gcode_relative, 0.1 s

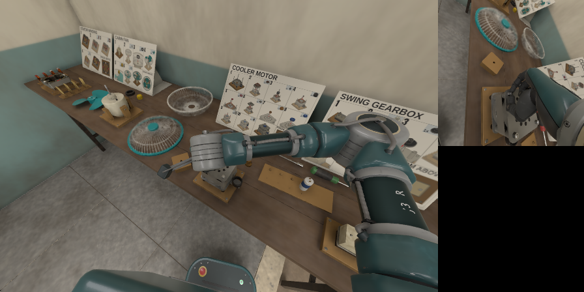R 403 127 115, 5 -12 -99, 81 58 -3, 0, tips 15 36 106, 18 58 109, 6 45 63, -10 42 56, -22 42 51. Base. Camera 130 15 564, 63 13 -76, 20 -98 0

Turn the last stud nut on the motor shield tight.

G91 G1 X0.3 Y-0.3 Z-0.5 A0.0 B0.0 C0.0 S3.9
M100 (thumb) 0.0 -1.9 -0.1
M100 (index) -0.6 1.5 -0.4
